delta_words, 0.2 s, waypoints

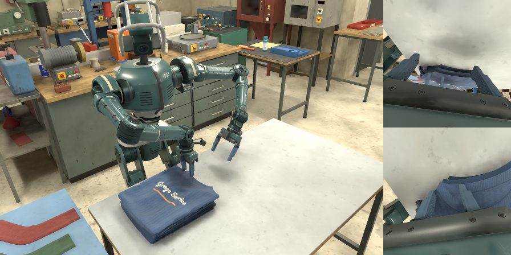R -53 864 1161, 1 100 -1, 60 -1 -80, 49. L 114 843 1269, -48 79 -37, 61 0 -79, 110. Base. Camera 1724, -2 48 88, 100 4 0

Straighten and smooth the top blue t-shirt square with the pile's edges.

R down 4 tipaway 0 L right 0 B500500500
